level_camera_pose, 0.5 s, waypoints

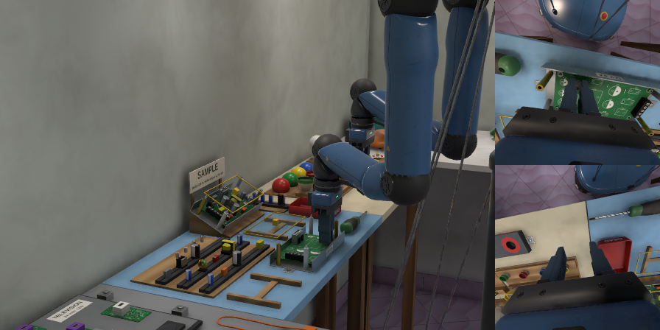R 323 531 2061, 0 100 0, -42 0 -91, 45. L 191 621 1740, -1 100 1, -42 0 -91, 11. Base. Camera 650, 0 24 97, 100 1 0
R581633765500600500458500409045 L548655685499600501458500409011 B500500500

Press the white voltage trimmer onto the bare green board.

L548657685500600500457500410000
